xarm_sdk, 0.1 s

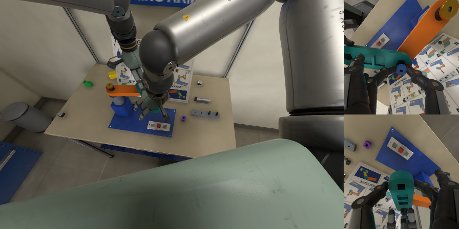R 429 -7 1050, 33 11 -94, -32 95 0, 51, tips 0 -36 145, 23 78 145, 0 33 146, -23 78 145. L 562 37 1088, 0 -1 -100, 92 39 0, 20, tips 0 19 144, 23 -85 142, 0 -18 146, -23 -83 143. Base. Camera 121 -15 1482, 49 -11 -86, -22 -98 0
right.set_servo_cartesian([428.7, -7.2, 1050.3, -179.8, 20.2, -161.2])
right.set_gripper_position(341)
right.move_thumb(0.0, -35.6, 144.7)
right.move_index(23.0, 78.2, 144.8)
right.move_middle(0.0, 32.7, 146.4)
right.move_ring(-23.0, 78.2, 144.7)
left.set_servo_cartesian([561.7, 37.4, 1087.7, -179.9, 0.5, 112.7])
left.set_gripper_position(131)
left.move_thumb(0.0, 19.2, 144.4)
left.move_index(23.0, -84.9, 142.3)
left.move_middle(0.0, -18.0, 145.9)
left.move_ring(-23.0, -83.3, 143.0)
base.move(0.0, 0.0, 0.0)

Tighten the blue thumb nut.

right.set_servo_cartesian([428.7, -7.4, 1050.6, -179.8, 20.2, -161.3])
right.set_gripper_position(240)
right.move_thumb(0.0, -23.7, 142.7)
right.move_index(23.0, 78.3, 144.7)
right.move_middle(0.0, 14.7, 142.4)
right.move_ring(-23.0, 77.8, 144.9)
left.set_servo_cartesian([561.2, 37.7, 1087.9, -180.2, 0.4, 86.2])
left.set_gripper_position(30)
left.move_thumb(0.0, 4.7, 138.5)
left.move_index(23.0, -83.8, 142.8)
left.move_middle(0.0, 4.0, 136.0)
left.move_ring(-23.0, -81.2, 144.1)
base.move(0.0, 0.1, 0.0)
